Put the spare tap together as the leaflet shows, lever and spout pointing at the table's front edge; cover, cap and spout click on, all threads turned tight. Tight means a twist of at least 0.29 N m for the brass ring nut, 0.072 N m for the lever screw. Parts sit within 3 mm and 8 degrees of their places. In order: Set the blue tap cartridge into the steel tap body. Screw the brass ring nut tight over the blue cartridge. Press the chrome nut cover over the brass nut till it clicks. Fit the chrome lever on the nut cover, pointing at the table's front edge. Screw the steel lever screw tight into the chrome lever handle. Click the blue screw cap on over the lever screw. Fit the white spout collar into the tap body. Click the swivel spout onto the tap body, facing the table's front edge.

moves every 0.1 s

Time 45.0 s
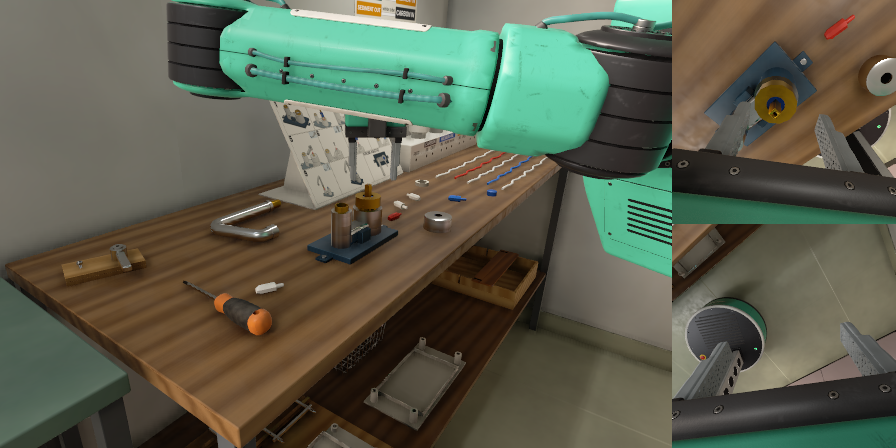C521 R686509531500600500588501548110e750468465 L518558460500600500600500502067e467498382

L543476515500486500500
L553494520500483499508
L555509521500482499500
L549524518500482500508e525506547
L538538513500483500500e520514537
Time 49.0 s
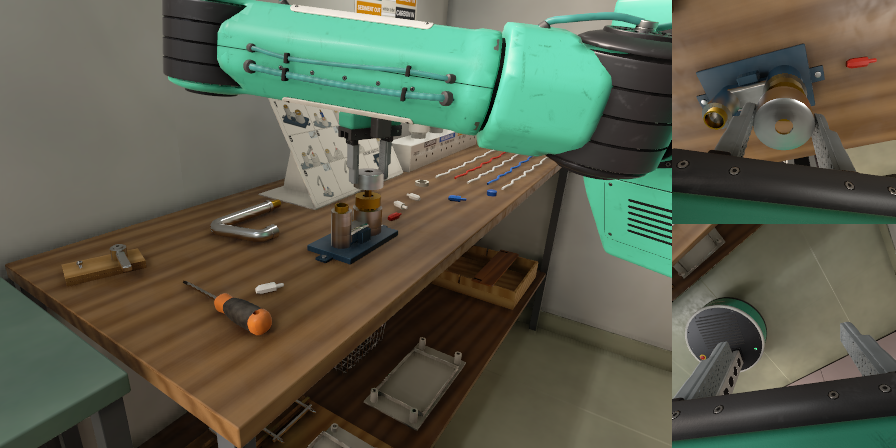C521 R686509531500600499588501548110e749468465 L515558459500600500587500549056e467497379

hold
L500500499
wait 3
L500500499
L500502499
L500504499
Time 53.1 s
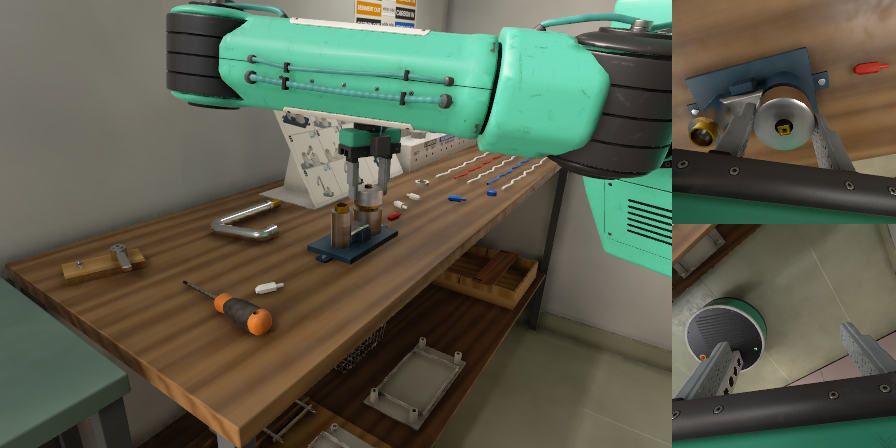C521 R686509531500600499588501548110e749468465 L515566459499600500587501548056e467501381

L500503499
L500504499
L500504499
L500503499
L500503498
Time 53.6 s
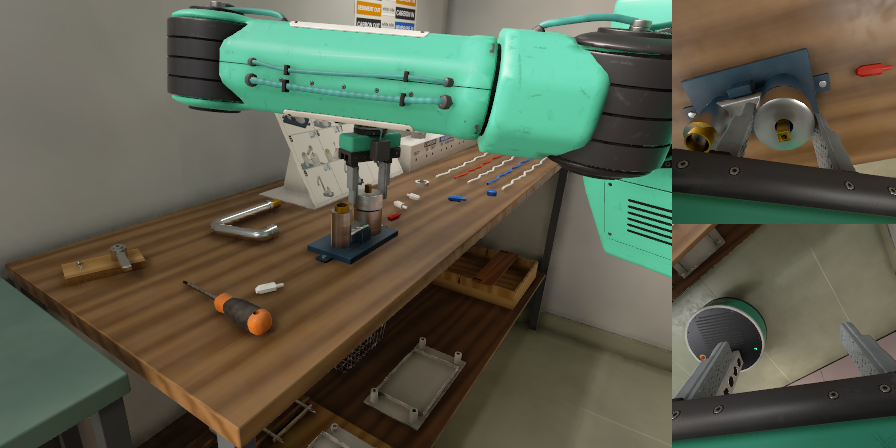C521 R686509531500600499588501548110e749468465 L515568459499600500587501548056e467502381

L499504498
L499504498
L499506499
hold
L499500499500500500500
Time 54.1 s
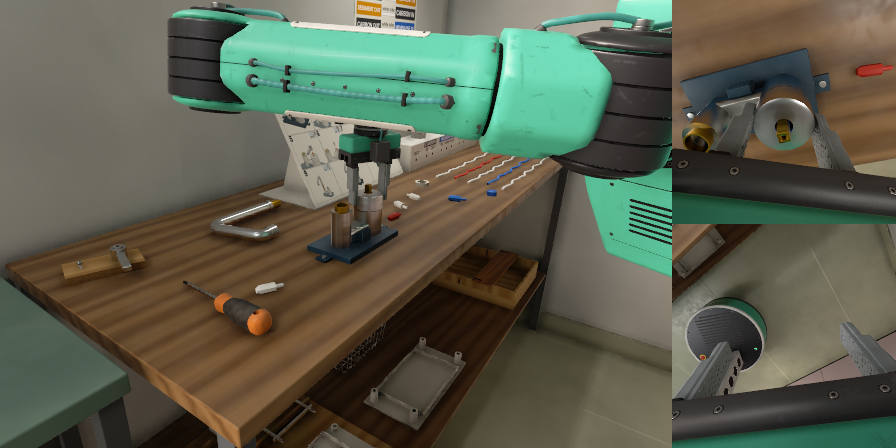C521 R686509531500600500588501548110e749468465 L515569459499600500587501549056e467502381

hold
hold
hold
hold
hold
L500503498
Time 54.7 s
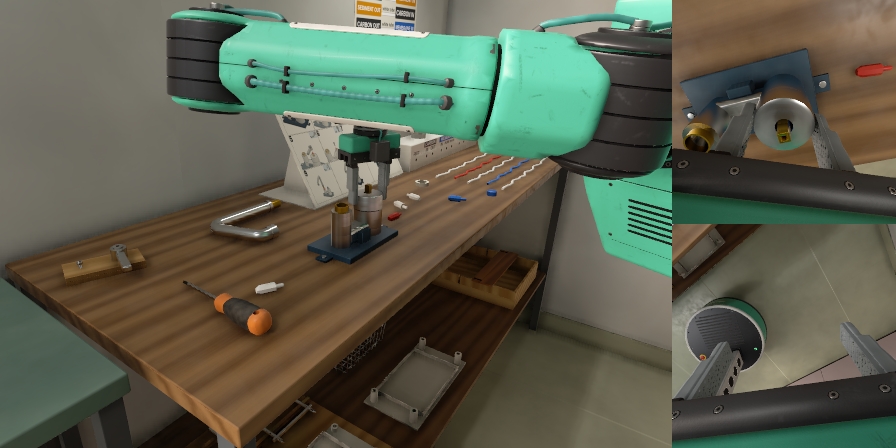C521 R686509531500600499588501548110e749468465 L515569459500600500587500549056e466502381

L500505498
L500508498
L499511498
L499511498499500500500
L499510499499500500515
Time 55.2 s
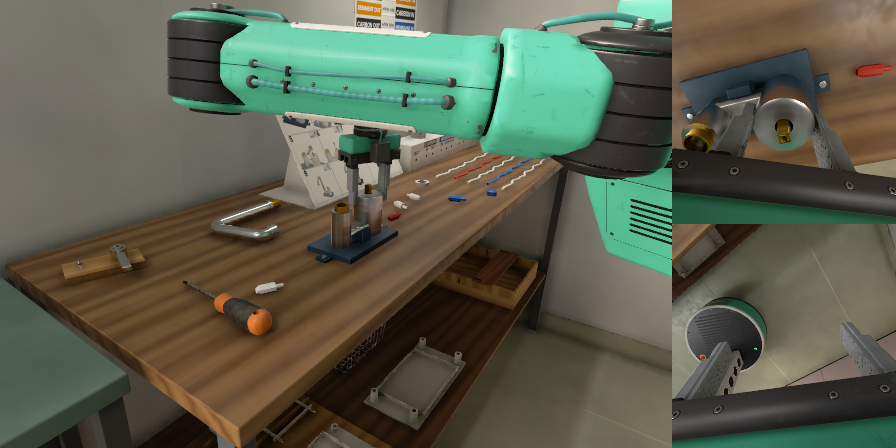C521 R686509531499600500588501548110e749468465 L515569459499600500587500549056e466502381

hold
L499507499
hold
hold
hold
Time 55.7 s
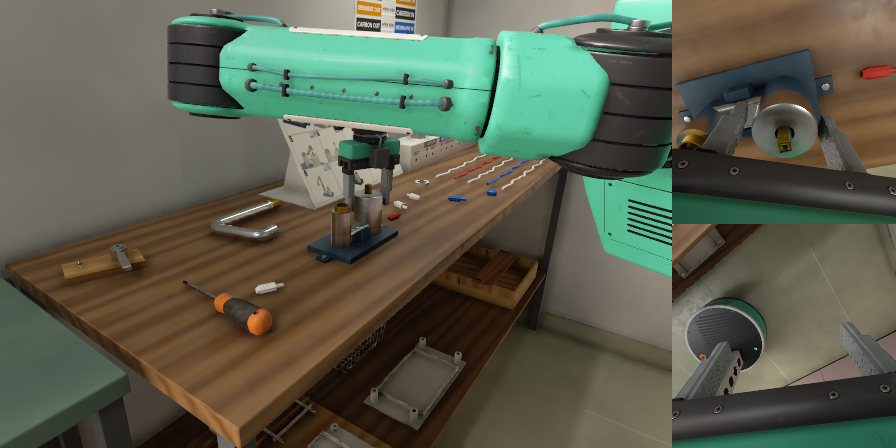C521 R686508531500600500588501548110e749468465 L515572459499600500587501549071e466503381

hold
hold
L500485499
L499469498500498500500
L489457495500489500500
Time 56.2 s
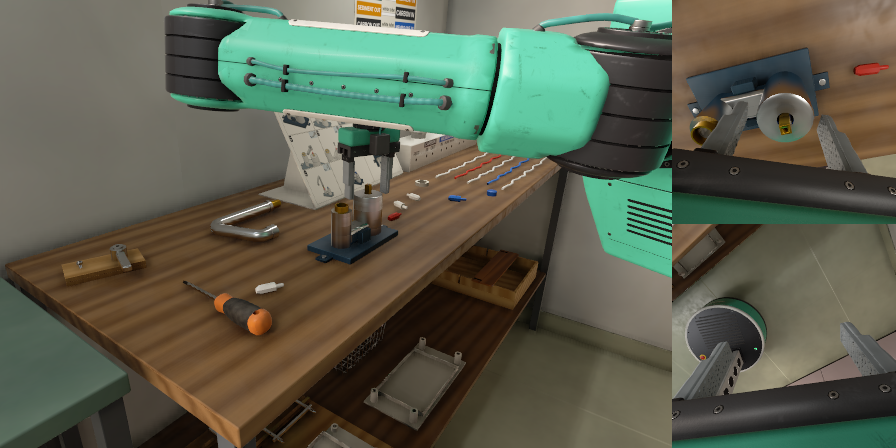C521 R686509531500600499588501548110e749468465 L515563459499600500586501551071e466501380

L475455490500478500497
L456471485500463500500e493489465
L442491480500451500500e493497460
L435504478500446500500e493506457
L434508478500445500500e495509460
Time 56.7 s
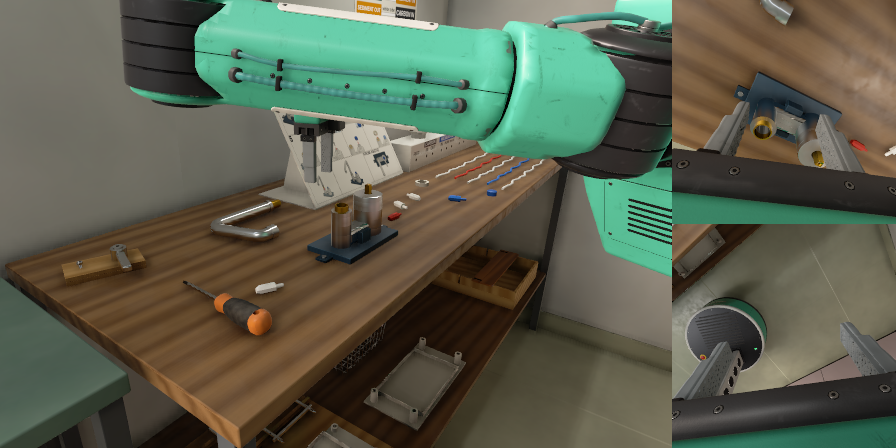C521 R686508531500600499588501548110e749468465 L488555449500600499524501597068e464498362

L435509478500446500500e497509464
L436508478500446500497e499506470
L436508478500445501500
L437509478500445501500
L436509479501446500500
